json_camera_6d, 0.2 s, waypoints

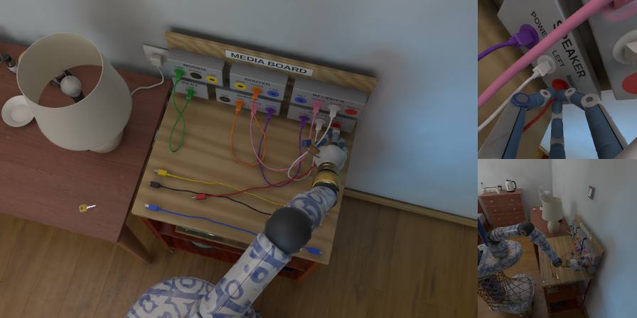R 283 -74 1515, 23 -68 69, 89 -14 -44, 3, tips 0 -11 146, 5 3 144, -10 6 146. Base. Camera 2248, 0 -33 -94
{"arm": {"position": [0.283, -0.074, 1.515], "rotation": [-0.392, -0.716, -0.578, 0.890, -0.135, -0.436], "gripper": 0.003, "thumb": [0.000, -0.011, 0.146], "index": [0.005, 0.003, 0.144], "middle": [-0.010, 0.006, 0.146]}, "base": [0.000, 0.000, 0.000]}

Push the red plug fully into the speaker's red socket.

{"arm": {"position": [0.285, -0.077, 1.517], "rotation": [-0.394, -0.710, -0.584, 0.888, -0.130, -0.441], "gripper": 0.000, "thumb": [0.000, -0.011, 0.147], "index": [0.005, 0.002, 0.144], "middle": [-0.009, 0.006, 0.146]}, "base": [0.000, 0.000, 0.001]}
